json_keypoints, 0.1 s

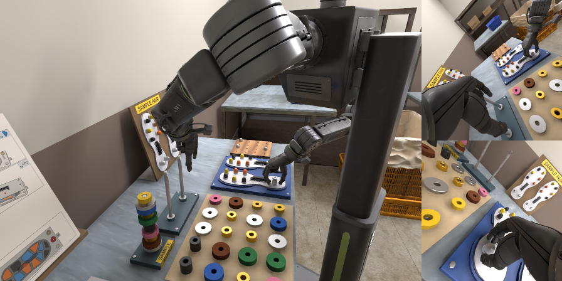R 164 17 43, 1 0 -100, 89 45 0, 27, tips 13 20 104, 20 60 105, 5 59 105, -9 34 52, -18 33 47. L 262 342 238, 0 0 -100, -54 84 0, 38, tips 13 -5 104, 12 -73 105, 5 -36 63, -9 -33 55, -18 -33 50. Base. Camera -195 779 572, 61 -69 -40, -76 -65 -3
{"right": {"points": [163.6, 16.8, 163.3, 143.1, 6.1, 43.2, 185.5, 27.3, 43.4], "thumb": [12.6, 19.6, 104.4], "index": [20.0, 60.0, 105.1], "middle": [5.3, 59.3, 105.3], "ring": [-8.6, 33.9, 51.6], "little": [-18.5, 33.1, 46.8]}, "left": {"points": [261.6, 343.0, 357.8, 246.1, 366.8, 237.7, 277.1, 318.2, 237.9], "thumb": [12.6, -4.6, 104.3], "index": [12.4, -73.5, 105.2], "middle": [5.5, -36.2, 62.6], "ring": [-8.8, -33.4, 55.2], "little": [-18.3, -32.6, 49.9]}, "base": [0.0, 0.0, 0.000]}

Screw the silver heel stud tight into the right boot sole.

{"right": {"points": [164.4, 15.1, 163.1, 153.4, -5.3, 43.0, 176.6, 35.9, 43.3], "thumb": [13.1, 19.9, 104.7], "index": [19.6, 59.4, 105.1], "middle": [5.6, 58.9, 105.5], "ring": [-8.6, 32.5, 53.9], "little": [-18.2, 33.6, 47.0]}, "left": {"points": [262.7, 341.6, 358.0, 247.0, 365.5, 238.0, 277.9, 317.0, 238.1], "thumb": [12.2, -3.9, 104.3], "index": [12.2, -74.2, 105.3], "middle": [5.5, -36.2, 62.7], "ring": [-8.8, -33.4, 55.3], "little": [-18.1, -32.6, 50.0]}}
